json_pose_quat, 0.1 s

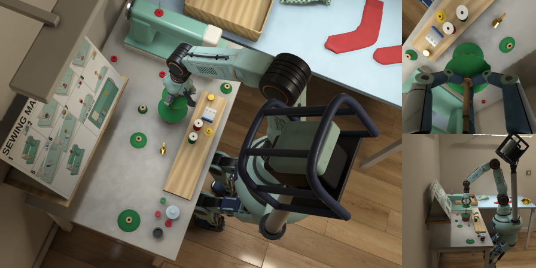R 352 -74 182, 0 0 -100, 94 34 0, 16, tips 0 -19 132, 12 7 132, -13 7 132. Base. Camera 233 579 1637, -1 -36 -93, -93 -35 14
{"arm": {"position": [0.352, -0.074, 0.182], "rotation": [0.001, 0.576, 0.818, 0.001], "gripper": 0.016, "thumb": [0.000, -0.019, 0.132], "index": [0.012, 0.007, 0.132], "middle": [-0.013, 0.007, 0.132]}, "base": [0.000, 0.000, 0.000]}

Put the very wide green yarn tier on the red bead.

{"arm": {"position": [0.352, -0.074, 0.172], "rotation": [0.003, 0.576, 0.818, 0.001], "gripper": 0.001, "thumb": [0.000, -0.012, 0.128], "index": [0.003, 0.000, 0.125], "middle": [-0.004, 0.001, 0.126]}}
